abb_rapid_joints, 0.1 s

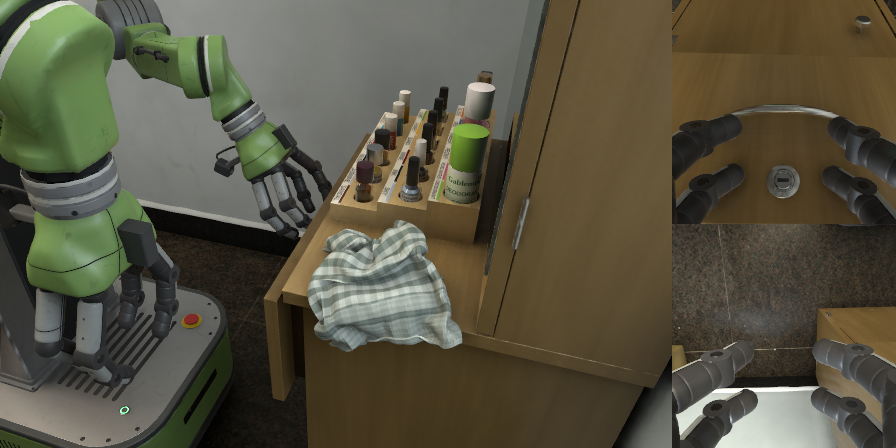R joints 24 -13 62 65 117 151 3, 453 -362 211, 0 0 -100, 0 100 0, 37, tips 19 -27 147, 18 27 147, -18 26 147, -18 -27 146. L joints -36 -21 38 83 4 -85 -27, 490 4 120, 57 0 -82, 0 100 0, 54, tips 19 35 147, 18 -35 146, -18 -35 146, -18 35 147. Torso joints 617. Base. Camera 725 -613 564, -24 78 -57, 95 30 1
T_ROB_R: MoveAbsJ [23.7,-13.0,62.3,64.6,117.1,151.2,3.4], vmax, fine, tool0;
T_ROB_R: g_MoveTo 37.4;
T_ROB_R: Set_thumb [18.7,-26.8,146.6];
T_ROB_R: Set_index [18.4,26.6,146.8];
T_ROB_R: Set_middle [-18.4,26.2,146.7];
T_ROB_R: Set_ring [-18.4,-26.7,146.5];
T_ROB_L: MoveAbsJ [-36.1,-21.3,38.2,82.9,3.8,-85.3,-27.5], vmax, fine, tool0;
T_ROB_L: g_MoveTo 54.2;
T_ROB_L: Set_thumb [18.7,35.1,146.6];
T_ROB_L: Set_index [18.4,-35.0,146.4];
T_ROB_L: Set_middle [-18.4,-35.1,146.4];
T_ROB_L: Set_ring [-18.4,35.1,146.6];
Set_torso [617.2];
Set_base [0.0,0.0,0.0];

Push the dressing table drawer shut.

T_ROB_R: MoveAbsJ [23.7,-12.9,62.3,64.5,117.1,151.2,3.4], vmax, fine, tool0;
T_ROB_R: g_MoveTo 37.5;
T_ROB_R: Set_thumb [18.7,-27.2,146.7];
T_ROB_R: Set_index [18.4,26.6,146.9];
T_ROB_R: Set_middle [-18.4,25.8,146.2];
T_ROB_R: Set_ring [-18.4,-26.8,146.4];
T_ROB_L: MoveAbsJ [-34.8,-19.0,37.8,80.9,4.0,-84.4,-28.8], vmax, fine, tool0;
T_ROB_L: g_MoveTo 54.5;
T_ROB_L: Set_thumb [18.7,35.9,146.7];
T_ROB_L: Set_index [18.4,-35.8,146.1];
T_ROB_L: Set_middle [-18.4,-35.8,146.7];
T_ROB_L: Set_ring [-18.4,35.5,146.4];
Set_base [-0.1,0.1,0.0];
